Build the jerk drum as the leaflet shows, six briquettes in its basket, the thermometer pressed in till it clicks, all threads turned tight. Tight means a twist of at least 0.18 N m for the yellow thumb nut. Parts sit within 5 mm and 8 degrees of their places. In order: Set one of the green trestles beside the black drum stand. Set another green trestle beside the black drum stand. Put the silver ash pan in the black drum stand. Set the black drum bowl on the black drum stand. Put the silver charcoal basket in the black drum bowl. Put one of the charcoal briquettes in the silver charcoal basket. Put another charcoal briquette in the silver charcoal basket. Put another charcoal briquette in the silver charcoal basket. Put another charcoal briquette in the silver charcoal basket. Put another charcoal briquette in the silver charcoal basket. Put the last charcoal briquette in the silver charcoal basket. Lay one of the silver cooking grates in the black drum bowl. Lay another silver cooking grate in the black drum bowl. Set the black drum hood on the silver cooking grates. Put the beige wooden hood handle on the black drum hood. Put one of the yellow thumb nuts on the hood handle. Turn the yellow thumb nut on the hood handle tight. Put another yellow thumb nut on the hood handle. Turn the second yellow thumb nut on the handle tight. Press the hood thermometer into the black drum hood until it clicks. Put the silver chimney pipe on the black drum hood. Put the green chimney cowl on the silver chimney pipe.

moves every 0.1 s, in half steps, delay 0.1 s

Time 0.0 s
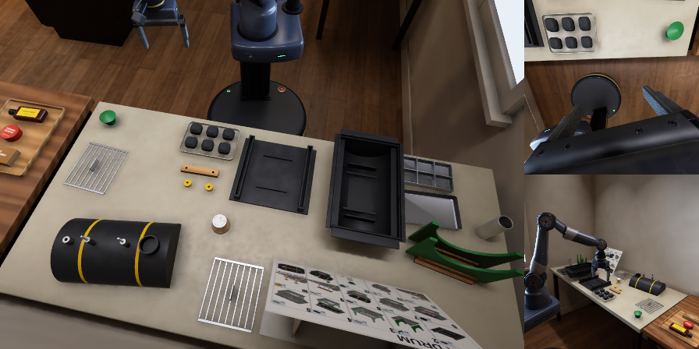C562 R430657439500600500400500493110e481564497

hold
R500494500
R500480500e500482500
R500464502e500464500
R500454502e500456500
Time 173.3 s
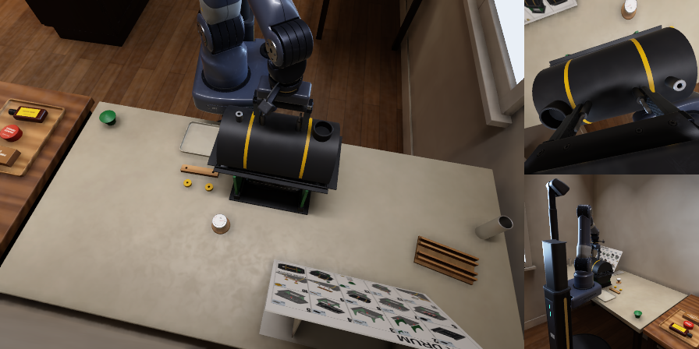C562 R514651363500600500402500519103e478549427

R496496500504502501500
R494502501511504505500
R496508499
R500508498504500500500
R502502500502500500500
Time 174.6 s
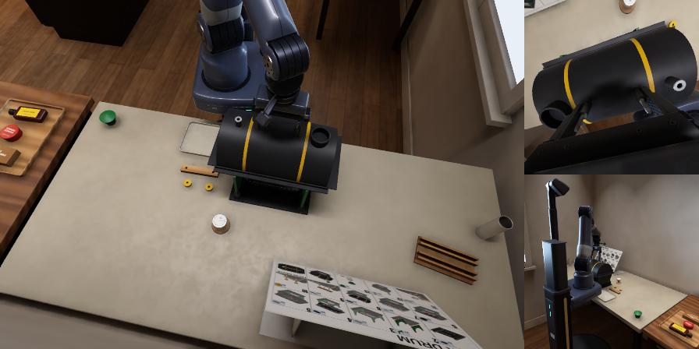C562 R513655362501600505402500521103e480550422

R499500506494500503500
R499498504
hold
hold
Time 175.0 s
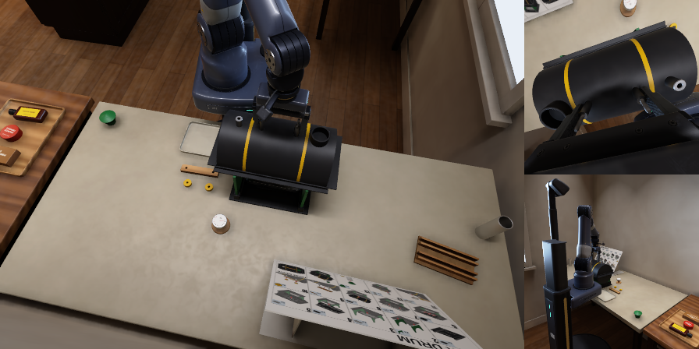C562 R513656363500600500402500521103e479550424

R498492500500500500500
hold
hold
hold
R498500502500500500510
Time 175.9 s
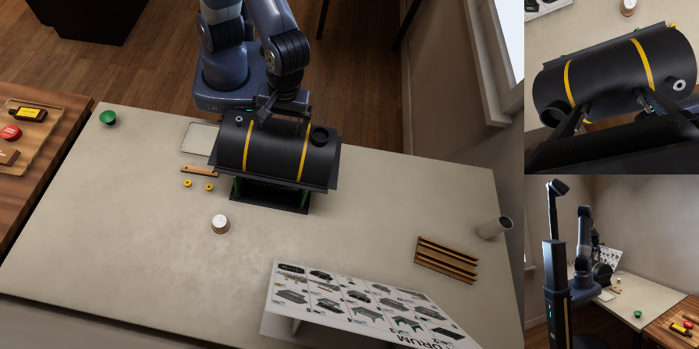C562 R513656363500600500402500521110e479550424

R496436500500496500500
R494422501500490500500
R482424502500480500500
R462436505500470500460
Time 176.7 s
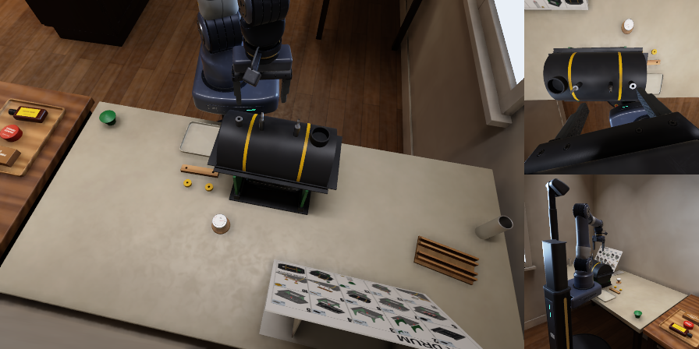C562 R499630364500600500401500489085e471548440

R404502510500462500464
R406520510498462502500
R410540509500464502500
R414556509500464502500
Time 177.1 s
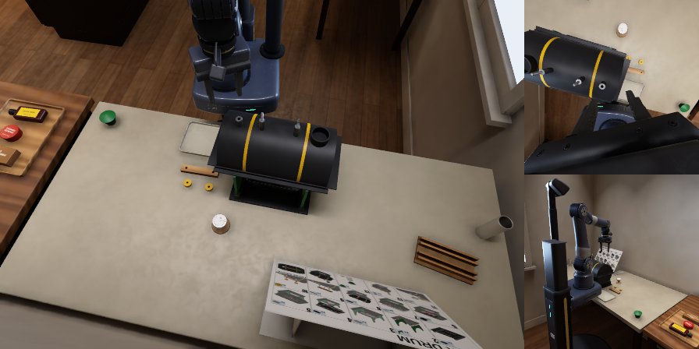C562 R479632367500600500408500461049e471549447

R420570508500462502500
R428580507500462500500
R438588502500464500500
R446594501500464502500
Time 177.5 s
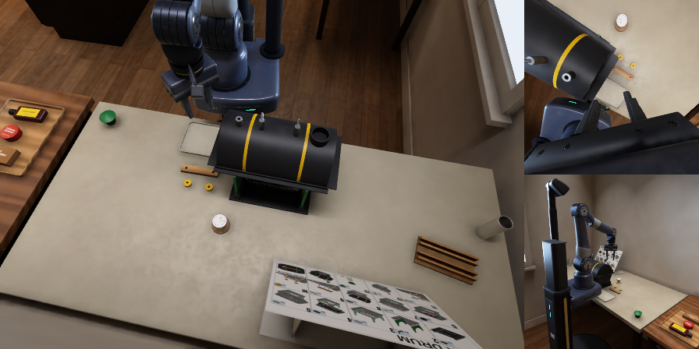C562 R462648368501600500422501437044e472548442

R456600499498462502500
R467600496498462502500
R477602495500462502500
R485600494500464500500
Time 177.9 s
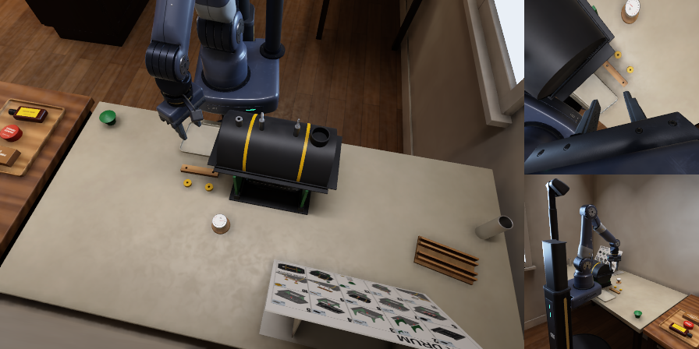C562 R453669367500600500443500418044e469549426

R491600493500464500500
R497598490498464500500
R501592492498466500500
R503580496500470500500
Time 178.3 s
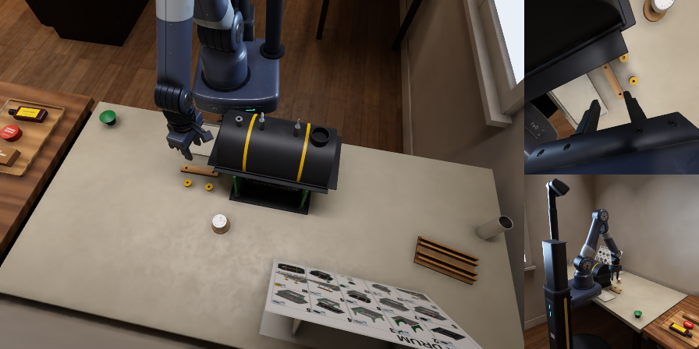C562 R452692365500600500468500405044e462556404

R504556498500478500500
R502530498498486500500
R500512500
hold
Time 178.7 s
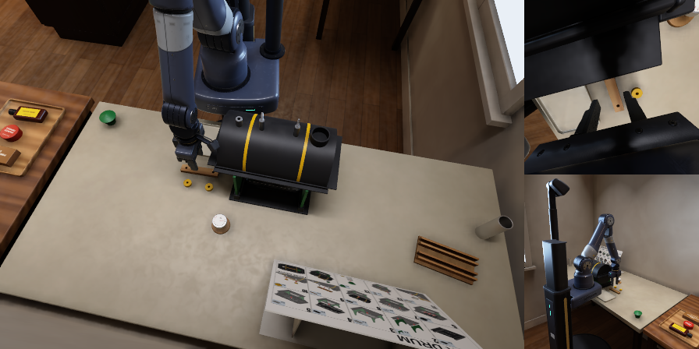C562 R452702365500600500483500401044e458563390

hold
hold
hold
R498524498
R496550497502500502500
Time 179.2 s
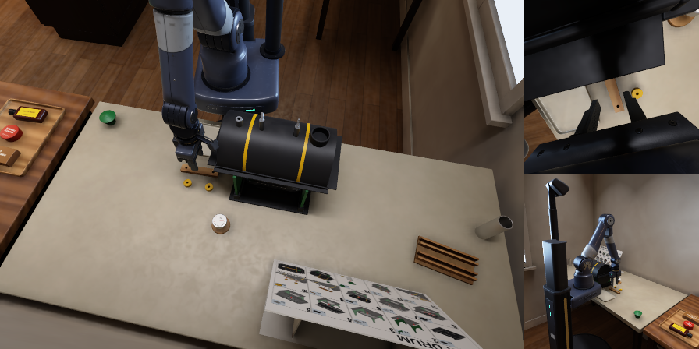C562 R452703365500600500483500401044e458563390

R498560498
R500558500
R500540500
R498520500
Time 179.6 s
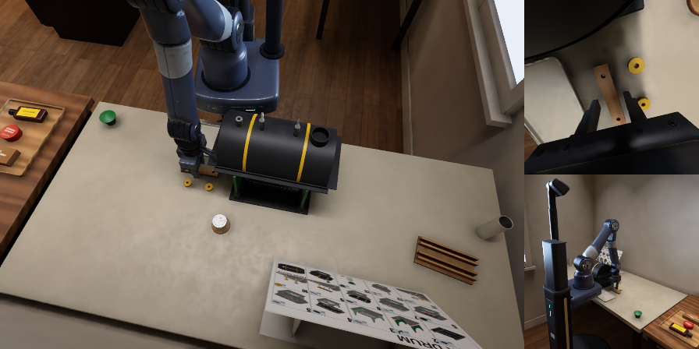C562 R452716364500600501483501401044e455574377

hold
R500500502
hold
hold
R500500502500500500460
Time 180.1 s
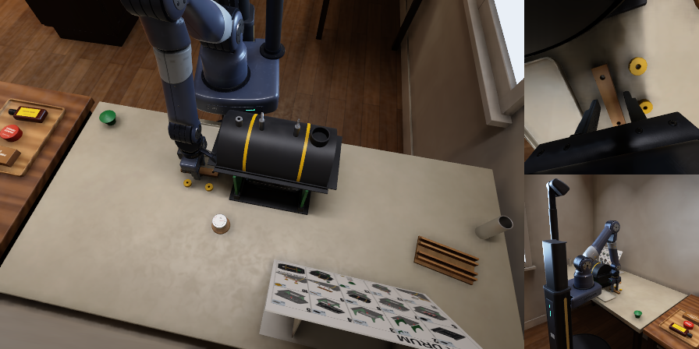C562 R452717364499600501483501401044e455575376

R500500502500500500460
R500500500500500500462
hold
hold
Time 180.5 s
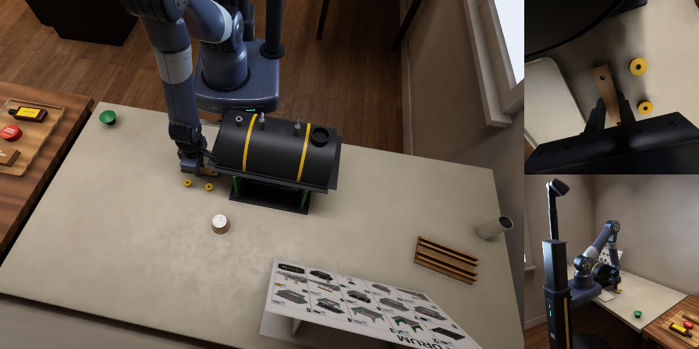C562 R452717364499600501483501401023e455575376

hold
R498494502
R498474502
R500450502
R500426500
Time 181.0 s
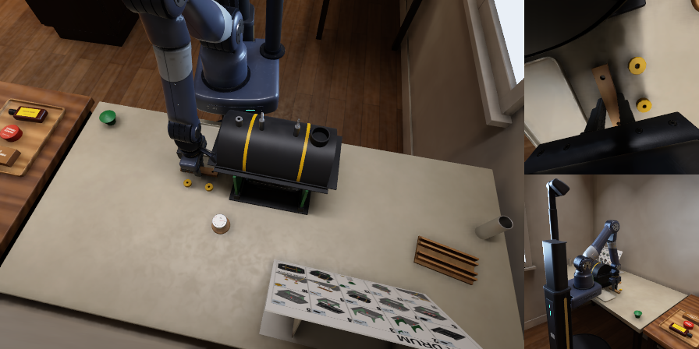C562 R452714364499600501483501401022e456571381

R500408500
R500398502
R500396502
R500400500
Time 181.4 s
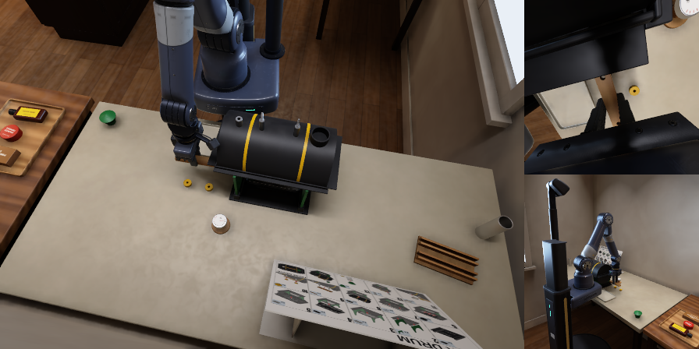C562 R452696364499600500483500401022e460560396

R498398500
R498398500
R500396498
R500396500
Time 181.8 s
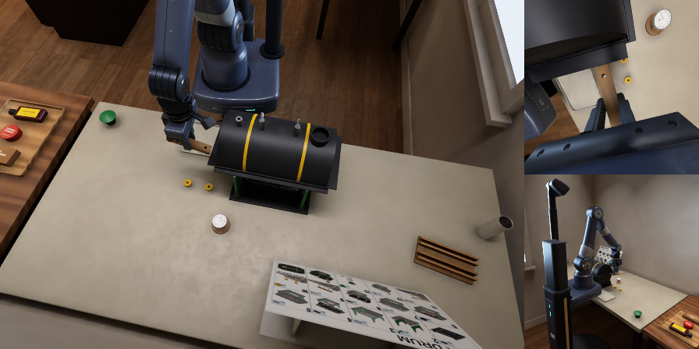C562 R452674364499600501483501401023e466551417

R500398500500500498500
R500400500
R500400498
R500404498
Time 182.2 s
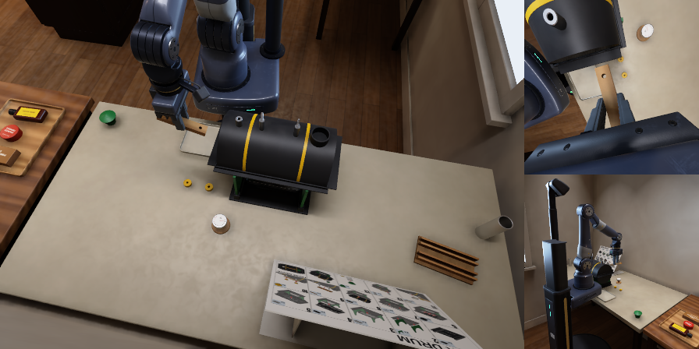C562 R452651364500600500483500401022e471548434

R498414500
R498438500
R500460498
R500482498
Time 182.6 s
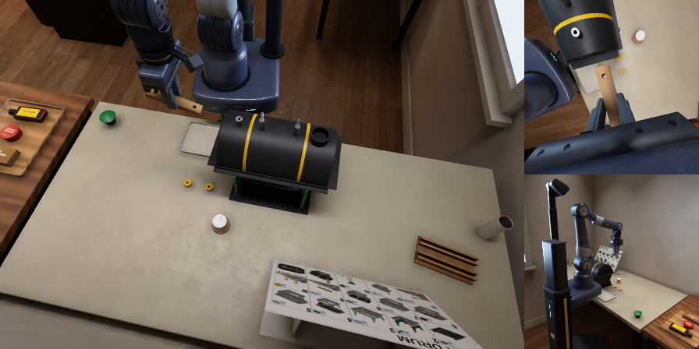C562 R452632364500600500483500401022e473548442

hold
hold
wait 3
R500502500
hold
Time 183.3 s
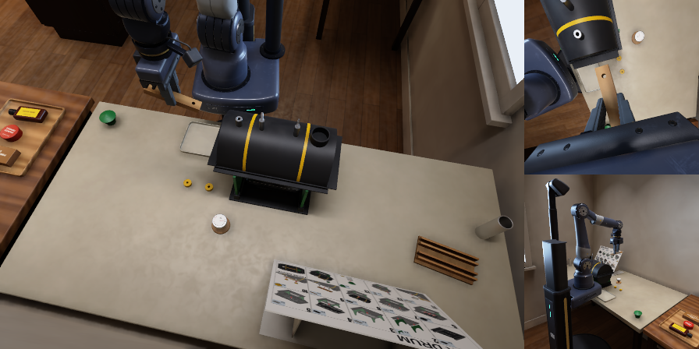C562 R452630364500600501483500401022e473548442

hold
hold
B500503500
B501510500
B501521500
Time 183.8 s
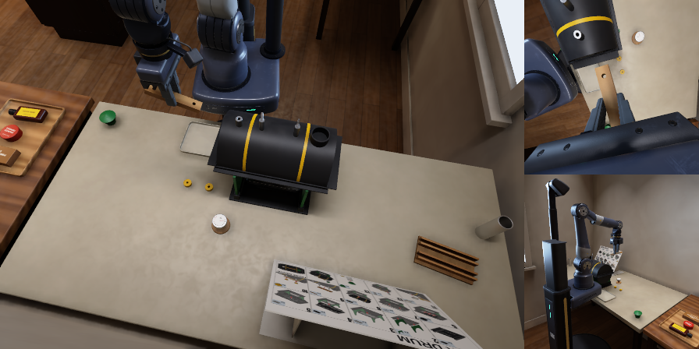C562 R453631364500600501483501401022e473548442

B502532500
B503542500
B504550500
B504556499
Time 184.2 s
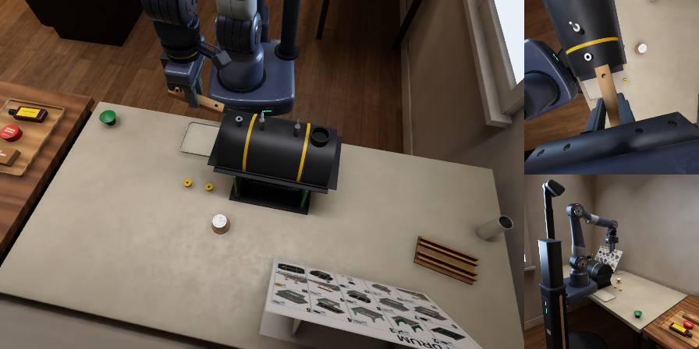C562 R468631362500600501483500401022e486548441

B504561499
B504564500
B504566500
B504565500
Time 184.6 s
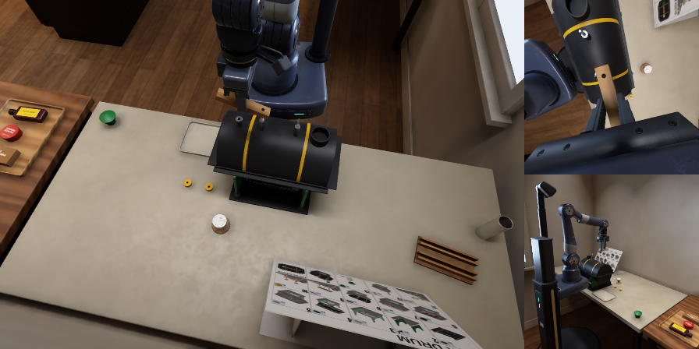C562 R495631360500600501483501402022e512548438

B504562500
B504557500
B503549499
B503541499
